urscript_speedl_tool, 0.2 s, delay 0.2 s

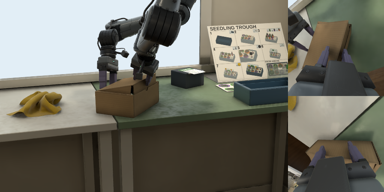R -158 447 1762, -2 93 -36, 40 34 85, 74. L -14 394 1679, -12 74 66, 88 38 -28, 44. Base. Camera 521, 0 27 96, 100 2 0

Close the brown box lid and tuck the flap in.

speedl(in_tool([-0.064, 0.101, -0.147, 0.25, 0.44, 0.34]), a=5) # right
rq_move(53) # right
speedl(in_tool([-0.021, -0.001, 0.023, -0.61, -0.12, -0.41]), a=5) # left
rq_move(138) # left
set_base([0.000, 0.000, 0.00])
